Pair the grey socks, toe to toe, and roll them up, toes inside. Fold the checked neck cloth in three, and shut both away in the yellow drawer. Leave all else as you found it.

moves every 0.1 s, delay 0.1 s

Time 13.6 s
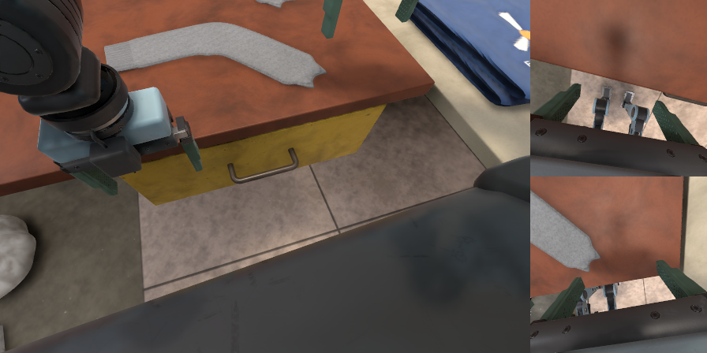C562 R535550339500600500594500533110e606511310 L462575290500600501594499533110e391530259 E481563

hold
R500498500 L500498500
R500494500e499504502 L500494500e501502500
R500488499e498503503 L500489500e502500499
R500484499e498498503 L500484500e503494498
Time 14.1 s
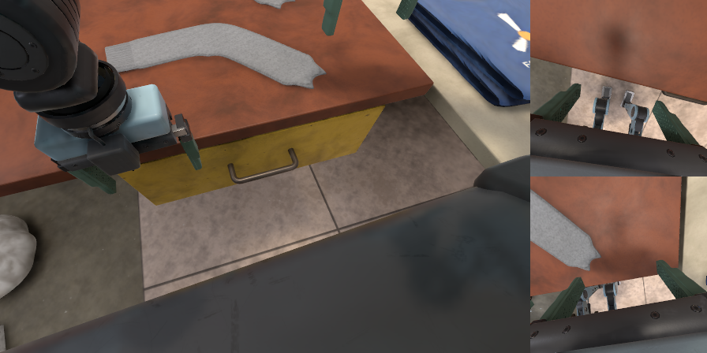C563 R535550339500600500594500533110e605513310 L462575290500600501594499533110e391531260 E481563

R500480500501500500500e497492501 L500480499e503489497
R500476500e496489501 L500476500e503487498
R500475500e495489501 L500476500e503487498
R500477500e496488501 L500477500e503485498
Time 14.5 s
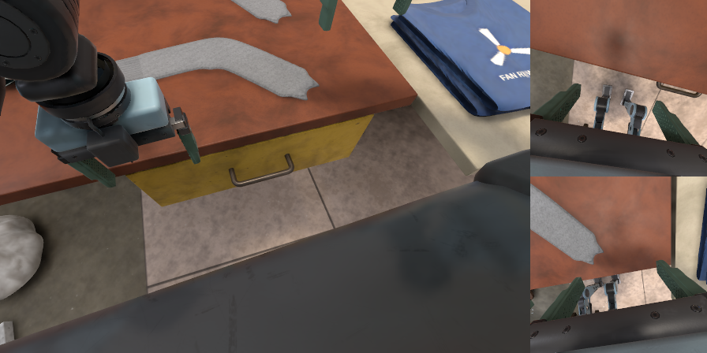C562 R534549341500600501594500533110e603520314 L461574293501600501594499533110e391536261 E481563

R500480500e497486500 L500479500e502485498
R500483500e498487499 L500483500501500500500e502487498
R500484500e498488500 L500485500e502488498
R500482500e497487500 L499482500e502485498
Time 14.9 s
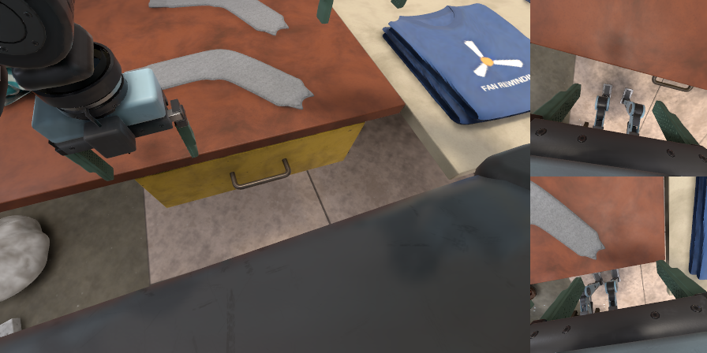C562 R534548343500600501594500533110e601522316 L461574295501600502595499533110e392538263 E481563

R500482501e498487500 L500482500e503486499
R500483500e498487499 L500483500e503486499
R500484500e499487499 L500484500e502485498
R500481500e498485499 L500481500e503484498
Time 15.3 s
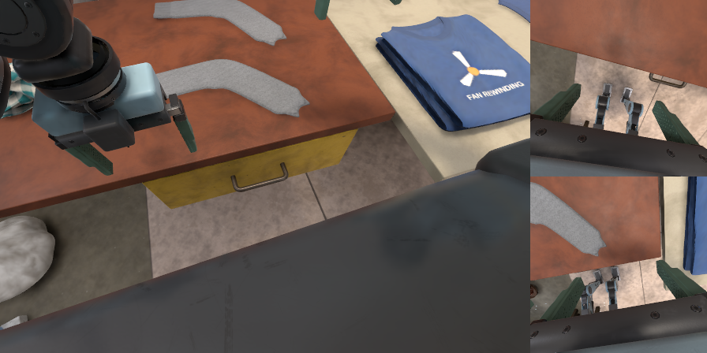C563 R533548345500600501594500533110e599524317 L460573297500600502594499533110e392539264 E481563

R500478500e498482499 L500478500e503482498
R500477500e497482499 L500477500e503481498
R500479500e498482499 L500479500e503482498
R500479500e498482498 L499479500e503482498
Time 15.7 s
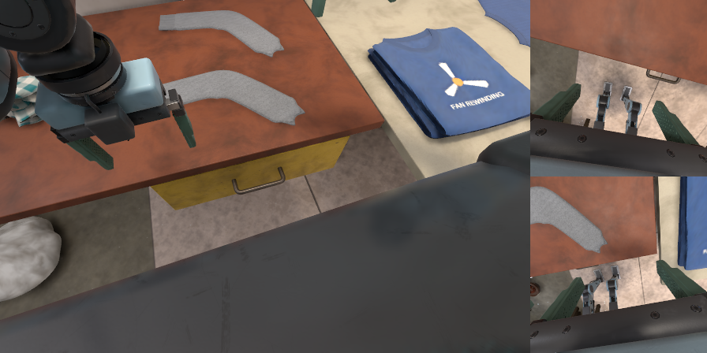C562 R532549348500600501594500533110e597527320 L459574299501600502595499533110e392542265 E481563

R500480500e498484498 L499481500e503483498
R500482500e498485498 L500483500e503484498
R500484500e498485498 L500484500e503486497
R500482500e498484498 L500482500e504485497
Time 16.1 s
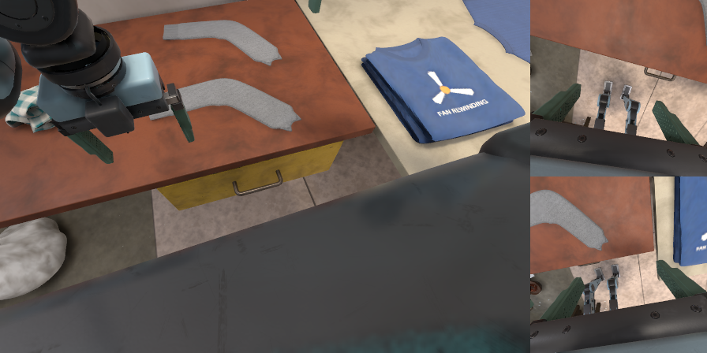C562 R531549351500600501594500533110e595528322 L458574302500600502595499533110e392543267 E481563

R500483500e498484497 L500482500e504485496
R500488501e499486496 L500488500e504487495
R500494501e499491497 L500494500499500500500e503493496
R500500501 L500500499e503502499
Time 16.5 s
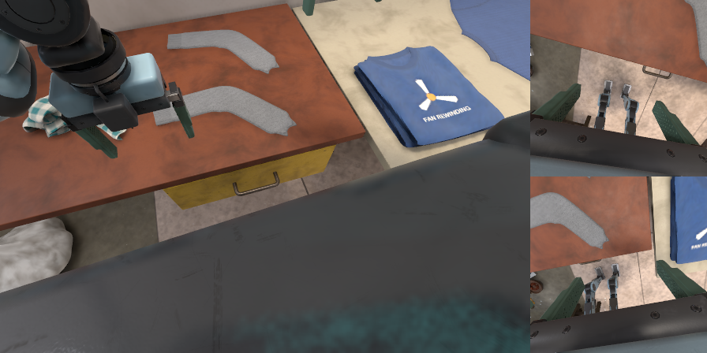C562 R529553355500600501594500533110e593531325 L457578306501600502595499533110e392547269 E481563

R500502500499500499500
hold
hold
hold
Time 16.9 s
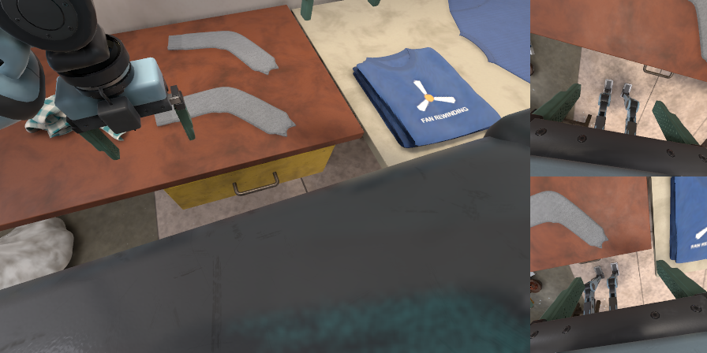C562 R529554355501600500594499533110e593532325 L457579306501600501595499533110e392548269 E481563

E502499
E518487
E543469
E565454
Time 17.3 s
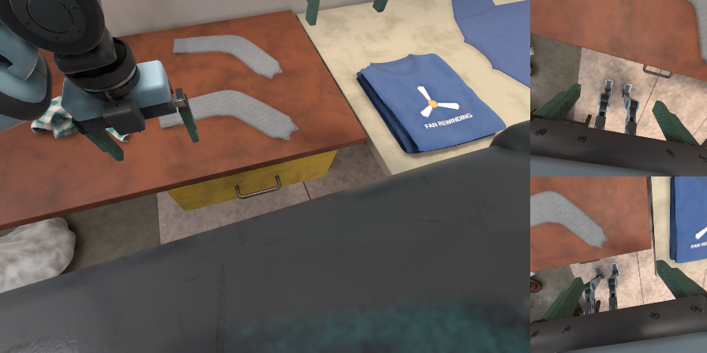C561 R534554354501600500596499529110e596532321 L459579308501600501596499529110e393549273 E484562

E569451
E551464
hold
hold
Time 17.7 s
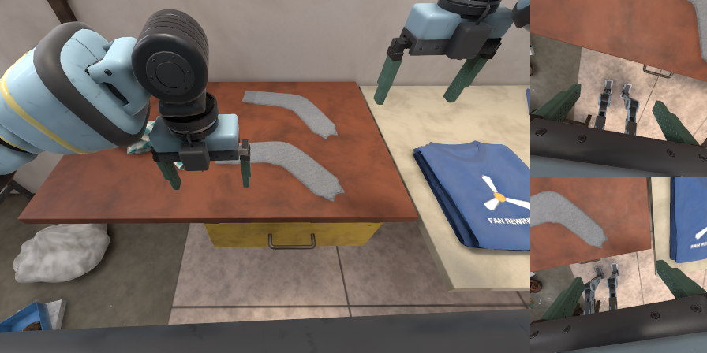C550 R564557338501600500600499503110e615535290 L480582313501600501600499503110e407552296 E499551

hold
hold
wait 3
B505499500
B516496499
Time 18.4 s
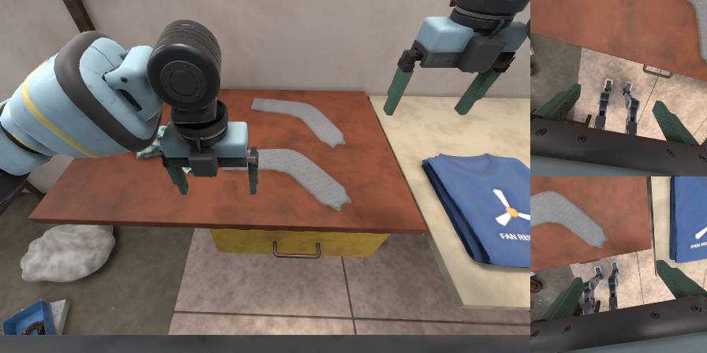C549 R566557337501600500600499501110e616535287 L481582313501600501600499501110e408552298 E500550

B529492498
B541489498
B550486498
B556484497
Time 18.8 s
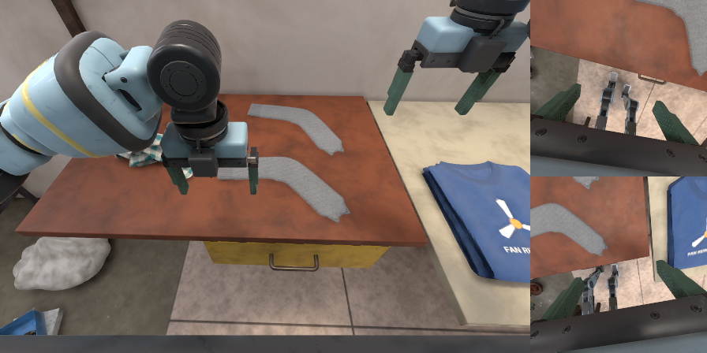C549 R566557337501600500600499501110e616535288 L481582314501600501600499501110e408552299 E500550

B558484497
B558485497
B555485497
B548487498
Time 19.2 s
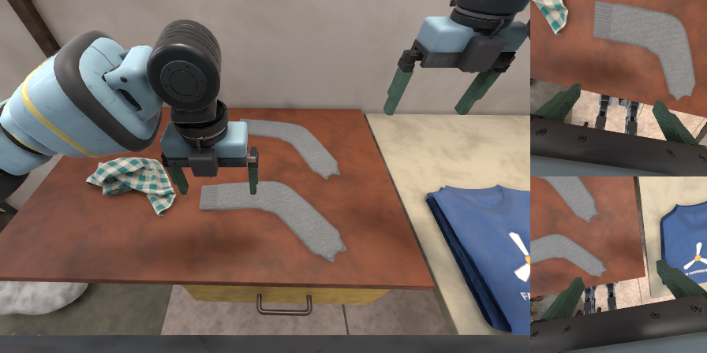C549 R566557337501600500600499501110e616535287 L481582313501600501600499501110e408552298 E500550

B539489498
B528492499
B515496499
hold
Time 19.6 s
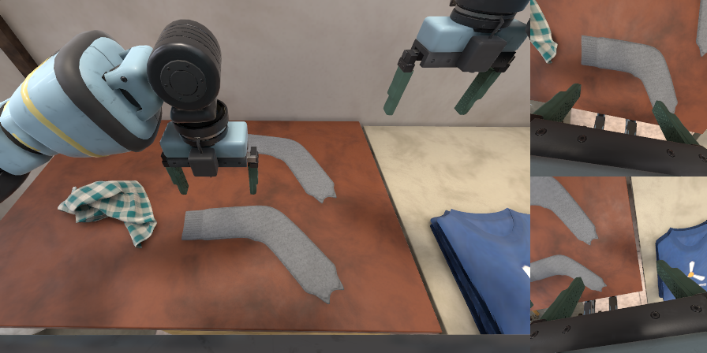C550 R566558336501600499600499501110e616535286 L481582313501600500600499501110e408552297 E500550

R499498497501500500500
hold
hold
hold
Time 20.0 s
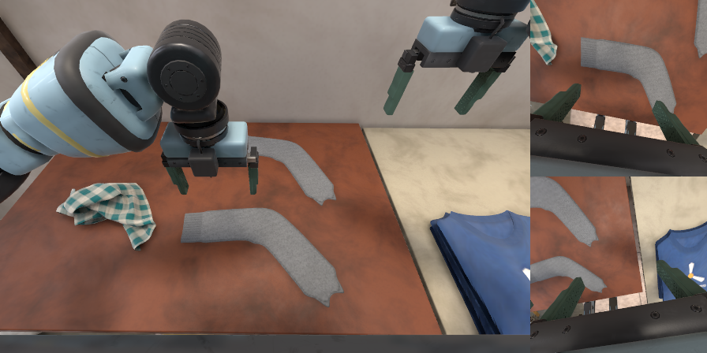C549 R566557337501600500600499501110e616535288 L481582314501600501600499501110e409552299 E500550

hold
hold
hold
hold
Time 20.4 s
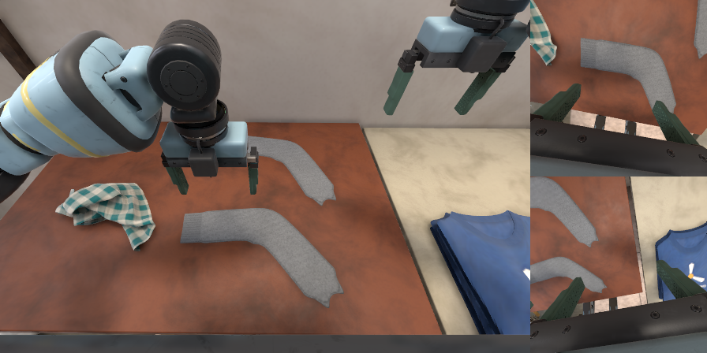C549 R566557337501600500600499501110e616535287 L481582313501600501600499501110e408552298 E500550

hold
R492515503500509500460e499499501 L498509522504501500460e495489499
R483531506500518500460e498498502 L496517544508503499460e493480499
R480537507500521500460e496497503 L494520553509503499460e496489499
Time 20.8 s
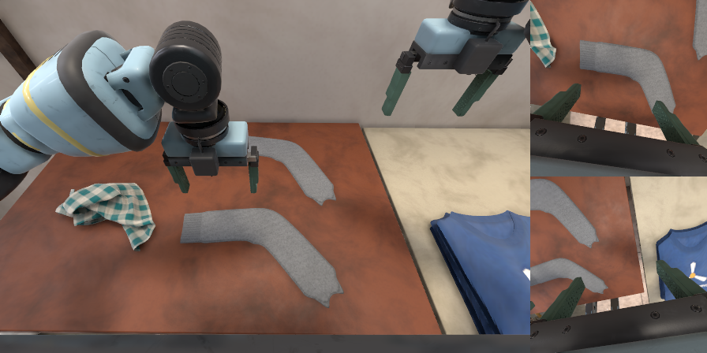C549 R565560337501600500600499496103e616535288 L481584317501600503600499500109e408550298 E500550

R481535507500521500460e494497504 L494520553510503499460e501501500
R481534507500521501460e492503507 L495520552510503500460e504506501
R481536507500521501473 L494521552510503500467e506510502
R481536507500521500500 L494520553511503499500e508514502
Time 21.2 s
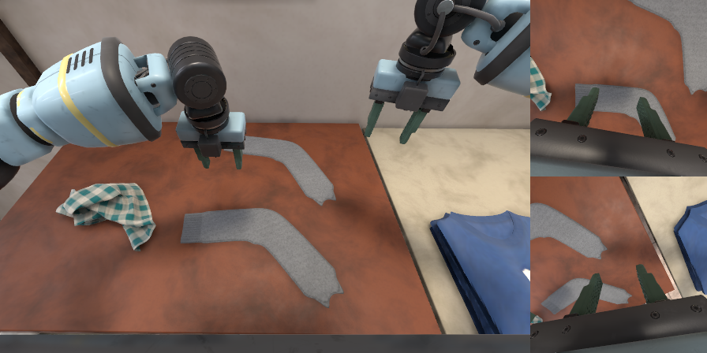C549 R556576340500600500593499464045e613535290 L479592340502599517600499495051e408548298 E500550

R481535507501521500500 L495520553511503499500
R481535507501521500500 L495520552510503499500
R481535507500521500500 L495520552510503500500
R481536507500521500500 L495520552510503500500
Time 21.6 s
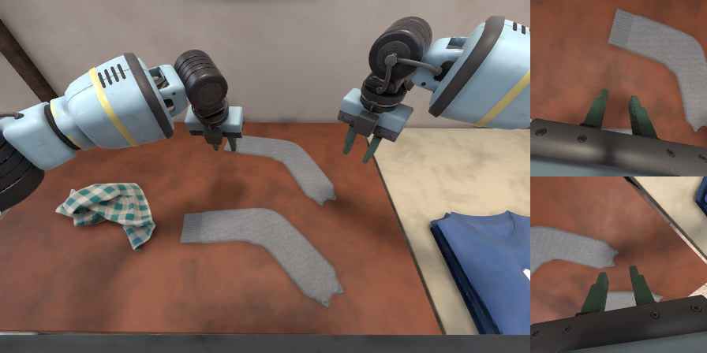C549 R548592343501600500577500436033e607541294 L477601363505595531600498491033e412554299 E500550

R481535507501521500500 L495520552510503499500
R481535507501521500500 L495521552511503499500
R482533506500519501500 L495519549510503499500e529506504
R489520504500512501500 L497512530506502500500
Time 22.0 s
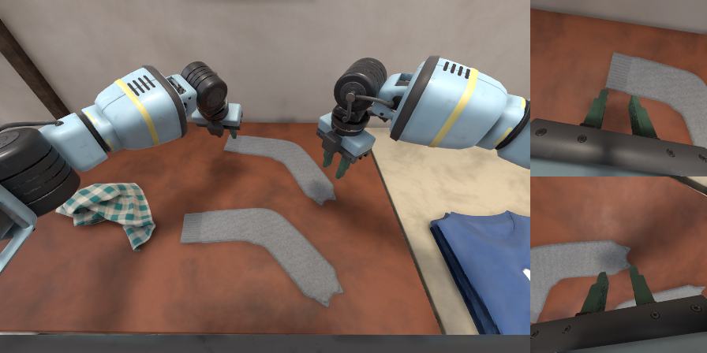C549 R539608346501600500552500415033e599549298 L474609387507589545599499486033e422558301 E500550

hold
hold
hold
R500500500
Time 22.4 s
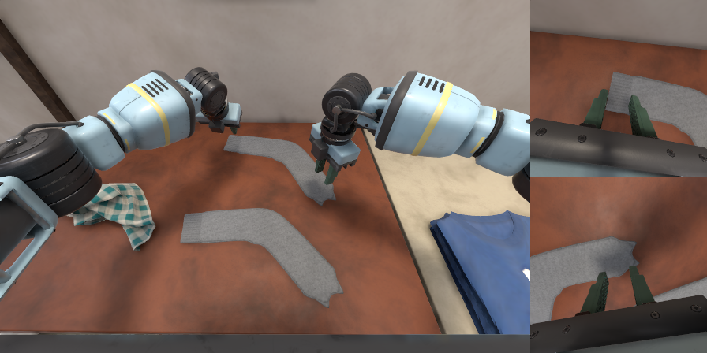C549 R536613347500600500543500410033e597552299 L473612394508587549599500485033e427559302 E500550

hold
R500508501 L503508501
R499520502 L509521503
R498528502 L511528503
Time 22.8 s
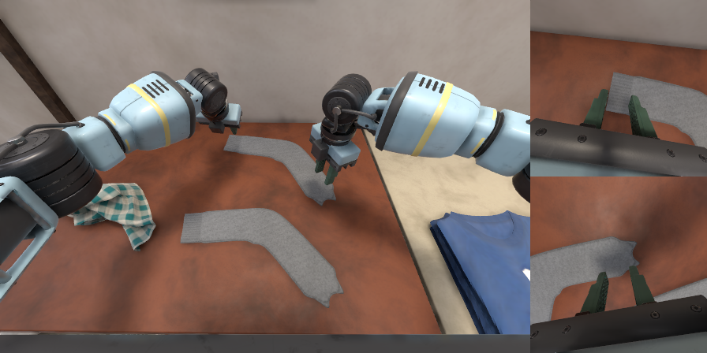C549 R536614347500600500543500410033e597553299 L474613395508587549599500485033e428560302 E500550

R499526502 L508525502
R500521501 L503521501
R499519500 L501519500
R499514500 L500514500
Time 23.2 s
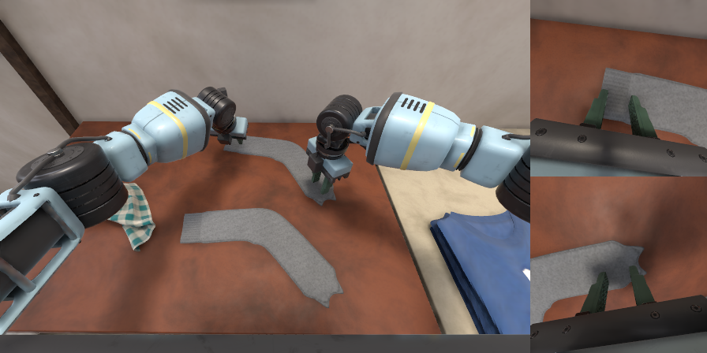C549 R535625348500600500543500410033e594558299 L477624396508587549599500485033e436565301 E500550

R500507500 L500507500
hold
hold
hold
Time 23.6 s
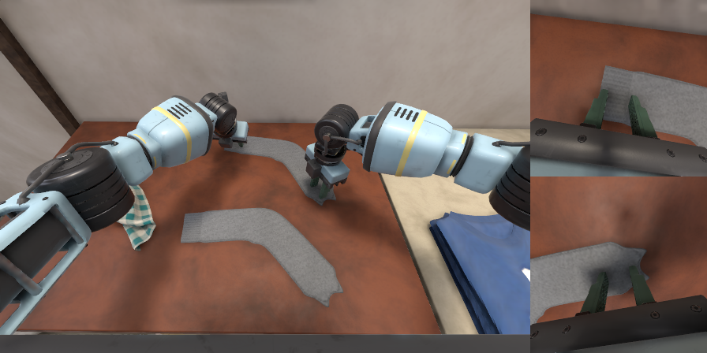C549 R535629348500600500543500410033e594560299 L477626396508586550599500485033e437566302 E500550

hold
hold
R500500502
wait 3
R500504501
R500507501
R500506501
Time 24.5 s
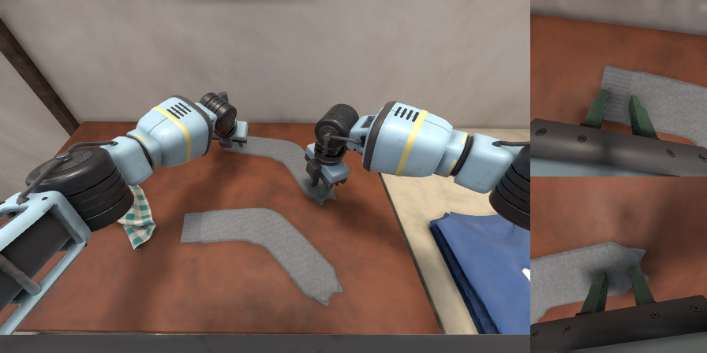C549 R535629348500600500543500410033e594560299 L477626396508586550599500485033e437566302 E500550

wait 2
L500506500
R500505501500500500490 L500505500499500500490
R500504502 L501505500
R500505503500500500490 L502505500499500500490
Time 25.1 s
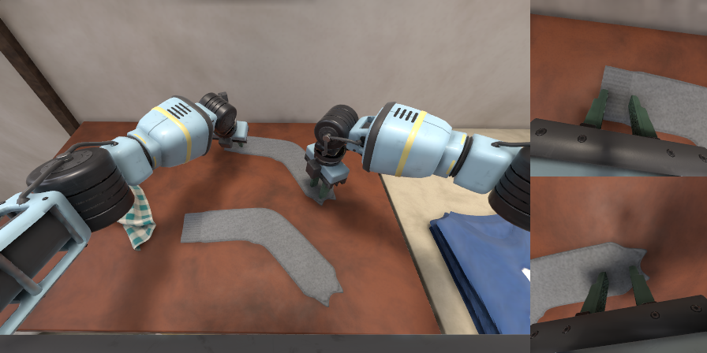C549 R535629348500600500543500410032e594560299 L477626396508586550599500485031e437566302 E500550

R500505502499500499490 L502505499499500501490
R499505503499500499490 L502505499499500501490
R499505502500500500493 L501505499499500500493
R499504502500500500494 L502505499499500500494
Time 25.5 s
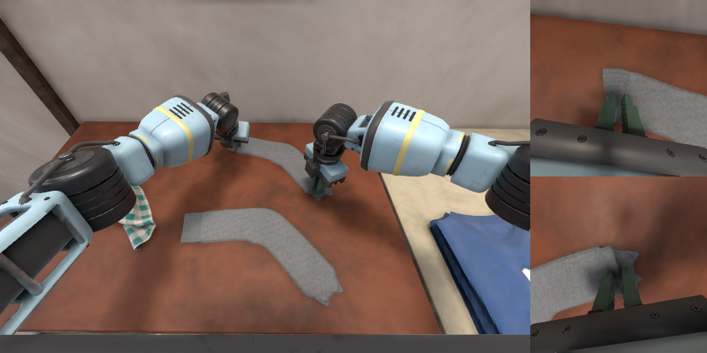C549 R535629349500600500543500410012e592560299 L478626396508586550599500485011e438566302 E500550

R500504502
R500504503 L502504499
R499504503 L503504499
hold
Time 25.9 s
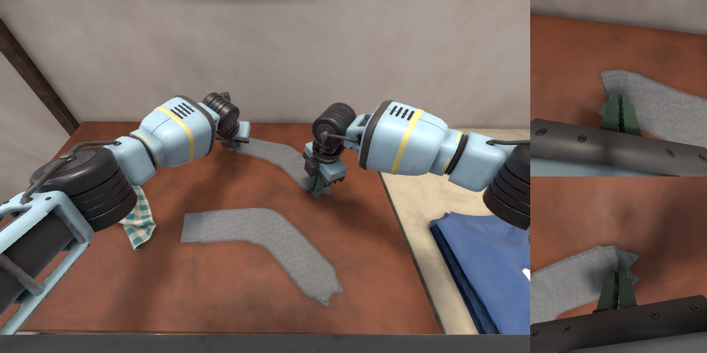C549 R534629350500600500543500410004e592560300 L479626396508586550599500485004e439566302 E500550

R500503502 L502504500
hold
R500504501
hold
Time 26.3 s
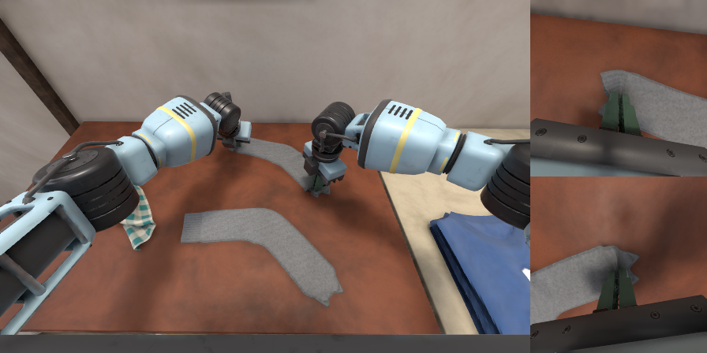C549 R534629351500600500543500410004e591560300 L480626396507586550599500485004e439566301 E500550

R500501499 L500501498
R500490494500499500500 L499489491500499500500
R500476488500498500500 L496475484500497500500
R499467483500498500500 L494466478500497500500e461484501
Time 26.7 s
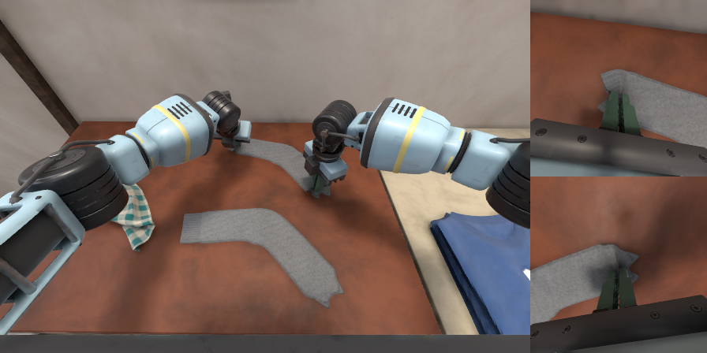C549 R534626348500600500544500410004e592559299 L479623392507587550599500486004e435565301 E500550

R499467480499498500500e514482497 L494466474500497500500
R500473477499497500500e514484496 L494472470500497500500
R500478475500496500500e515488494 L493477467500496500500
R500487471499495500500e514494494 L491485461499495500500
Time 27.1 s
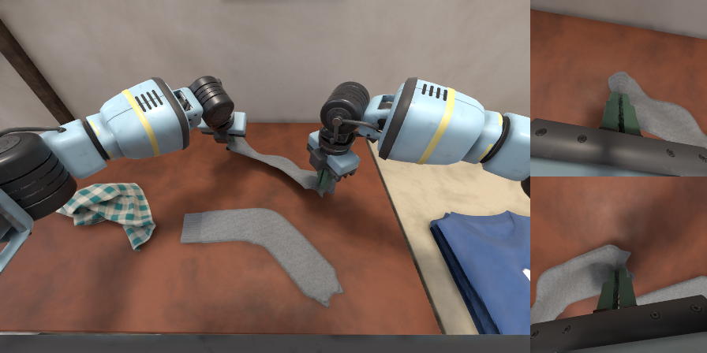C549 R534613339500600500548500412004e599552298 L477610380505586550600500490004e419559300 E500550

R501492469499495500500 L491490457500495500500
R501496467499495500500 L490495454500494500500
R500497466500495500500 L490497453499494500500
R500498465500495500500 L490498452499494500500
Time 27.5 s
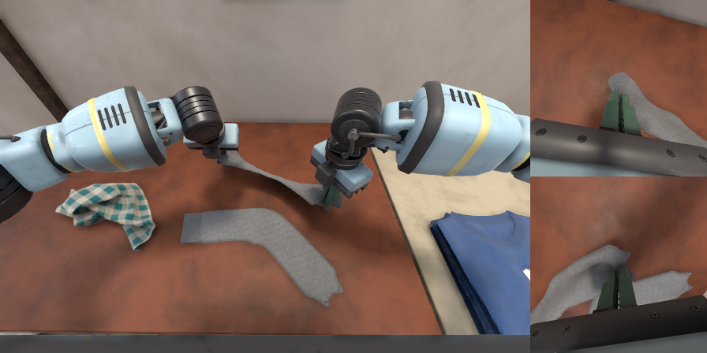C549 R535609325500600500555500416004e605550295 L473606361501586551600500499004e406558296 E500550

R501498465499494500500 L490498452500494500500e480499490
R501498466499494500500 L490497452500494500500
R500498466499495500500 L490497452499494501500
R500499476499497500500 L493499466499496501500
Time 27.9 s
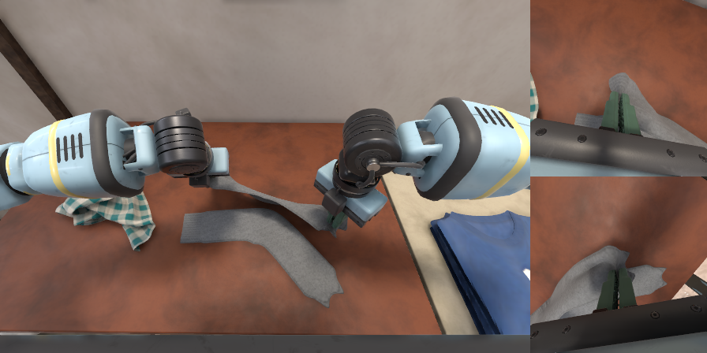C549 R535608310500600500562500421004e610550292 L469604340497586550600499507004e396559291 E500550

R500500490 L497500486
hold
hold
hold
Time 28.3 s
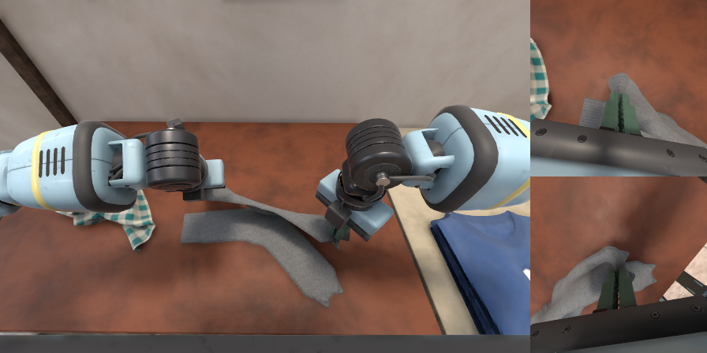C549 R535607305500600500563500422004e612550290 L467604334495587550600500510004e394559290 E500550

hold
hold
R500501499
hold
hold
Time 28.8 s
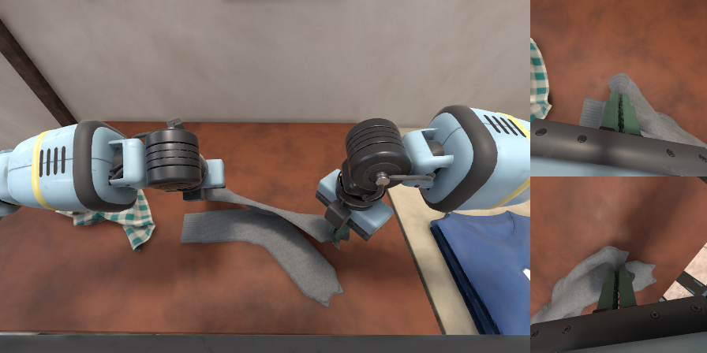C549 R535608305500600500563500422004e612551291 L467604334495587550600500510004e394559290 E500550

hold
hold
R497509493 L499510493
R494518485 L498519485
R492522482e495510502 L497522483
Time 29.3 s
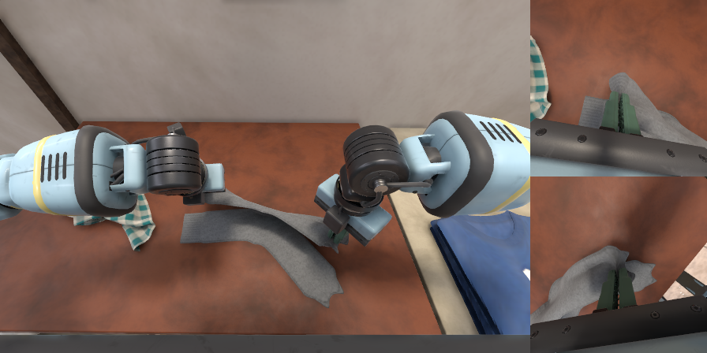C549 R534610303500600499563499422004e611551291 L467607332495587549600500510004e394560289 E500550

R492521482 L496520483
R492520483 L497521483e495509494
R493520484 L498520484e496508495
R493519485 L497518485
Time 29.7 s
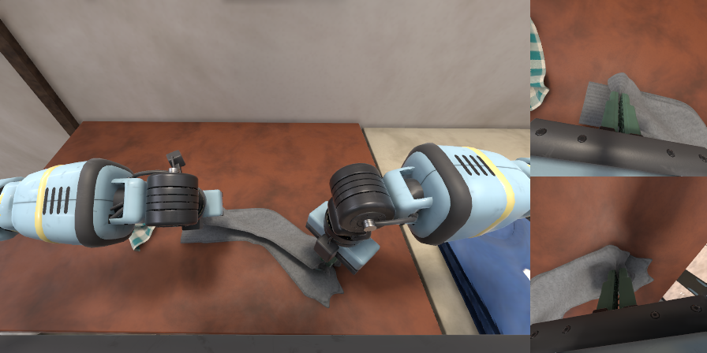C549 R531620295500600500563500422004e609557291 L466616324495587550600500510004e392565286 E500550

R493517486 L496517486
R493515488 L496516487
R494513489500499500508 L496514488500500500508
R497508493 L497508493
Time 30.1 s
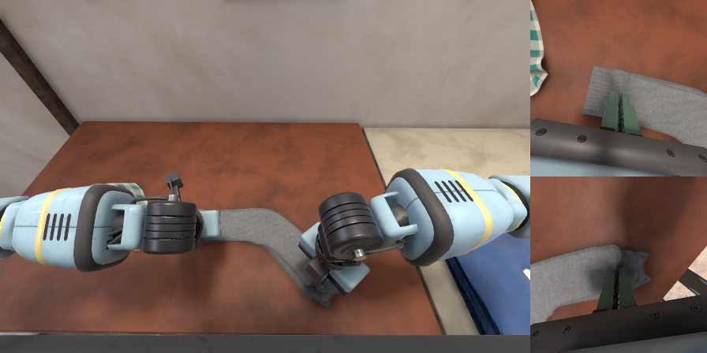C549 R528627289500600500563500422005e606562292 L464624318495587549600500510004e390569283 E500550

R500503496500500500512 L497502498500500500517
R502501497 L496500499
R503500497500500500512 L496500499500500500512
R503500497 L497500500
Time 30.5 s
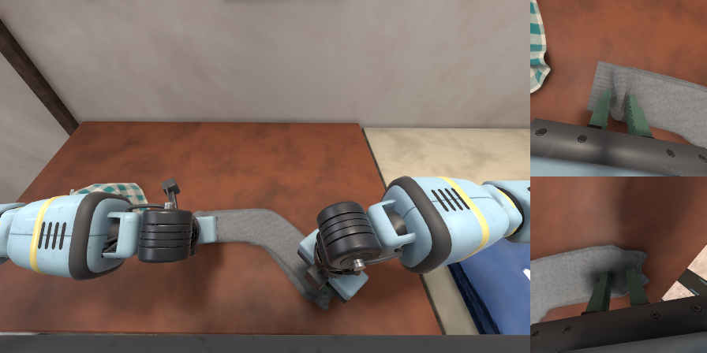C549 R528628288500600500563500423030e605564292 L463625317495587550600500510031e389570282 E500550

R502499498 L497498500
R501488499 L498488500
R500477499500500500519 L498476500500500500519e497486503
R501476498501500500500 L491472500498501500500e491480500
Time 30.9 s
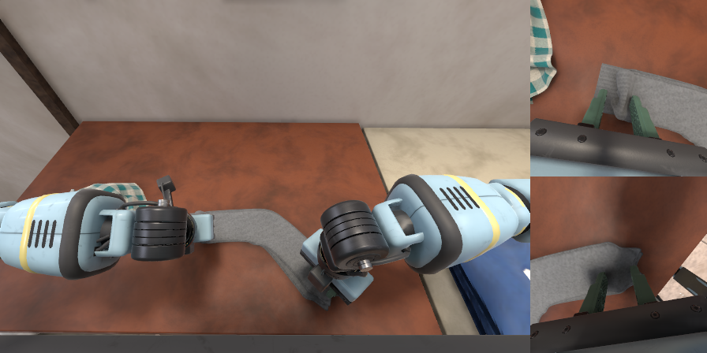C549 R529624287500600500563500423042e606563292 L462621317495587550600500509043e387569281 E500550

R503481497501500501500 L483474499496502500500
R504488495502500502500 L474476498493503500500
R505492494503500502500 L467476497491504499500
R505495492502500502500 L463477497491505499500
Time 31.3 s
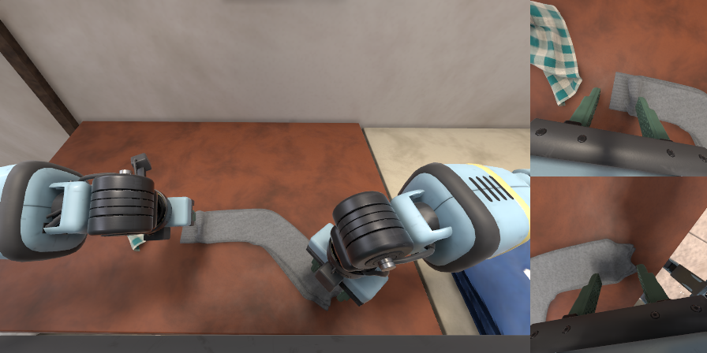C549 R530617285498600503563503423055e608558291 L453610316497590543600500506055e380560278 E500550

R505495493502500502500 L464479497492505500500
R503497496 L478488498495503500500
L493496500
hold
